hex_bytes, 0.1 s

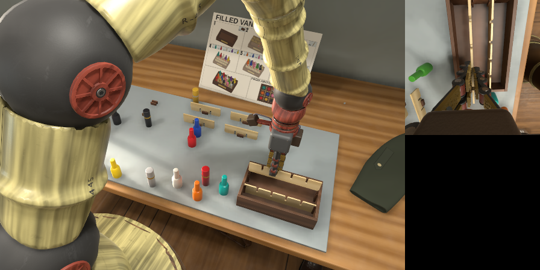R 195 714 551, 0 100 0, -36 0 -93, 3. Base. Camera 820, -1 72 69, 100 1 0

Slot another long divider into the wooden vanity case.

80180C81E800800800FFF800800800
